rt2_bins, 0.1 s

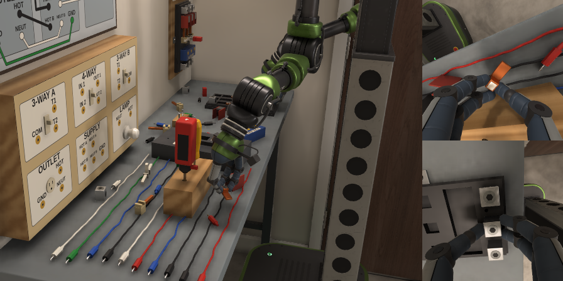R 205 -198 892, 1 -3 -100, -100 0 -1, 20, tips 0 -19 145, 12 18 146, -12 18 146. L 209 568 902, 10 -17 -98, 46 88 -11, 1, tips 0 11 146, 12 -12 147, -12 -2 144. Base. Camera -35 1703 1492, 22 -90 -38, -97 -25 4

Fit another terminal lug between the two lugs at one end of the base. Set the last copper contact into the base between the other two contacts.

0 128 128 128 128 128 128 211 128 127 128 128 130 128 128 130 128 128 110 134 128 130 115 255 128 128 128 128 128 128 128 128 128 128 128 128
